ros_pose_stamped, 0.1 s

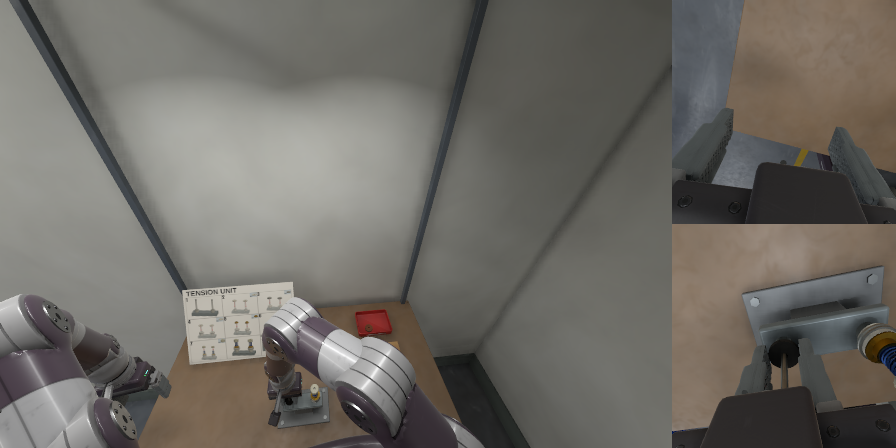R 339 64 89, -1 0 -100, -13 -99 0, 29. L 380 429 237, 0 0 -100, 0 -100 0, 94. Base. Camera 29 -17 959, 81 -19 -56, -23 -97 0
right_pose: {position: {x: 0.3392, y: 0.0641, z: 0.0887}, orientation: {x: 0.998, y: -0.065, z: -0.004, w: 0.000}}
right_gripper: {position: 0.0291}
left_pose: {position: {x: 0.3801, y: 0.4291, z: 0.2373}, orientation: {x: 1.000, y: 0.000, z: -0.001, w: 0.001}}
left_gripper: {position: 0.0940}
base: {forward: 0.0000, left: 0.0000, turn_left: 0.000}

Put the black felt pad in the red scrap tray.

right_pose: {position: {x: 0.3390, y: 0.0644, z: 0.1028}, orientation: {x: 0.998, y: -0.065, z: -0.003, w: 0.000}}
right_gripper: {position: 0.0231}
left_pose: {position: {x: 0.3802, y: 0.4289, z: 0.2373}, orientation: {x: 1.000, y: 0.000, z: -0.001, w: 0.001}}
